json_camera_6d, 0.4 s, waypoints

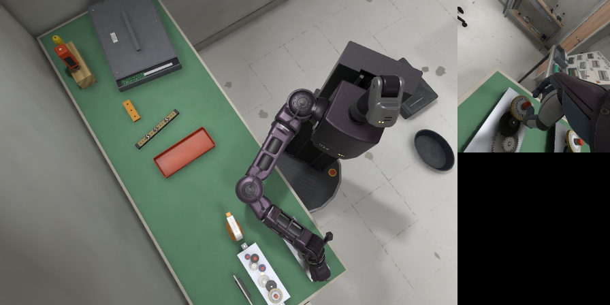R 319 413 1225, 0 25 97, 48 85 -22, 11, tips 15 22 90, 15 55 92, 5 37 56, -8 35 50, -18 34 45. Base. Camera 2234, 0 -25 -97
{"arm": {"position": [0.319, 0.413, 1.225], "rotation": [0.875, -0.470, 0.120, 0.485, 0.847, -0.218], "gripper": 0.011, "thumb": [0.015, 0.022, 0.090], "index": [0.015, 0.055, 0.092], "middle": [0.005, 0.037, 0.056], "ring": [-0.008, 0.035, 0.050], "little": [-0.018, 0.034, 0.045]}, "base": [0.000, 0.000, 0.000]}

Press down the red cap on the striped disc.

{"arm": {"position": [0.319, 0.411, 1.216], "rotation": [0.873, -0.473, 0.119, 0.488, 0.846, -0.217], "gripper": 0.012, "thumb": [0.015, 0.022, 0.091], "index": [0.015, 0.055, 0.092], "middle": [0.005, 0.037, 0.062], "ring": [-0.008, 0.034, 0.055], "little": [-0.017, 0.032, 0.048]}, "base": [0.000, 0.000, 0.000]}
